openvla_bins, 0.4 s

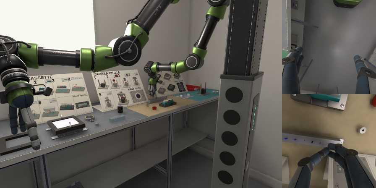R 93 6 1418, -6 98 20, -57 13 -81, 0, tips 0 -7 145, 12 6 147, -12 2 147. L -320 116 483, 1 98 21, 75 13 -65, 126, tips 0 75 145, 12 -74 147, -12 -74 147. Base. Camera 379, -1 -98 -21

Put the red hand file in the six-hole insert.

168 114 95 128 116 125 0 128 128 128 128 128 128 128 128 128 128 128 128 128 128 128 255 128 128 128 128 128 128 128 128 128 128 128 128
